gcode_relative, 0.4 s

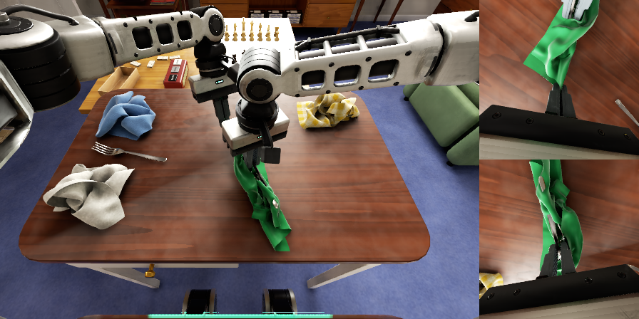R 387 -27 873, 2 1 -100, -42 91 0, 9. L 506 37 870, -30 -14 -94, -43 90 0, 2. Base. Head 0 54. Camera 113 0 1260, 58 0 -81, 0 -100 0

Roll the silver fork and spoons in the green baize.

T1 G91 G1 X0.0 Y0.0 Z0.0 A0.0 B0.0 C0.0 S0.0
T2 G91 G1 X-6.1 Y10.3 Z1.1 A-0.6 B1.6 C8.8 S0.0
